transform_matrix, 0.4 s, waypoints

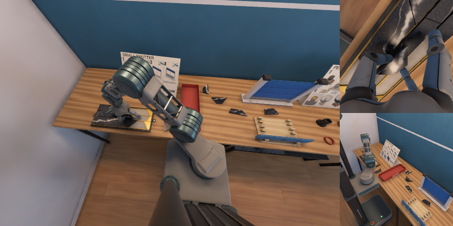R 329 526 809, 7 13 -99, 100 -4 6, 34, tips 0 -25 157, 106 0 151, 0 28 157, -106 0 152. Base. Head 6 63. Camera 3 170 1532, 45 4 -89, 10 -100 0
matrix: 0.036 0.997 0.065 0.329 0.990 -0.044 0.134 0.526 0.136 0.060 -0.989 0.809; gripper: 0.034; thumb: 0.000 -0.025 0.157; index: 0.106 0.000 0.151; middle: 0.000 0.028 0.157; ring: -0.106 0.000 0.152
base: 0.000 0.000 0.000
head: 0.097 1.100

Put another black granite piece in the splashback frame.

matrix: 0.033 0.999 0.009 0.329 0.993 -0.034 0.111 0.524 0.111 0.005 -0.994 0.818; gripper: 0.019; thumb: 0.000 -0.019 0.155; index: 0.098 0.000 0.156; middle: 0.000 0.015 0.152; ring: -0.097 0.000 0.156
head: 0.095 1.099
